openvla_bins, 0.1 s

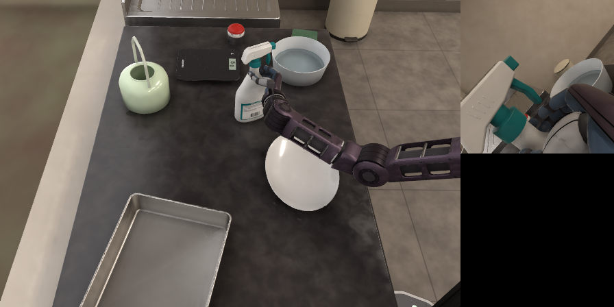R 74 -238 1234, -70 -51 51, 72 -47 51, 24, tips 12 22 104, 19 57 106, 3 60 104, -10 68 102, -22 71 92. Camera 996, 2 -63 -78

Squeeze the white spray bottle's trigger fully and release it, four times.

128 128 128 129 121 119 28 128 128 128 128 128 128 128 128 128 128 128 128 128 128 128
